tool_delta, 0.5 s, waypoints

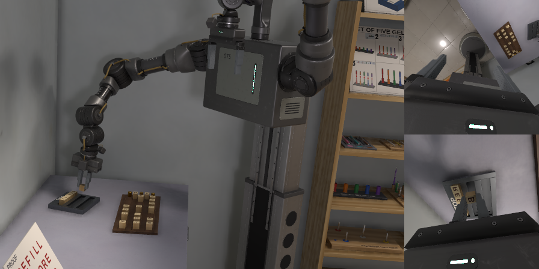R -412 736 1986, -14 99 3, 96 14 -23, 21. L 82 184 1610, 0 100 0, -63 0 77, 110. Camera 1562, 2 24 97, 100 -8 0

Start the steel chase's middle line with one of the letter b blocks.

R505496511501500501479 L500499500500500499500
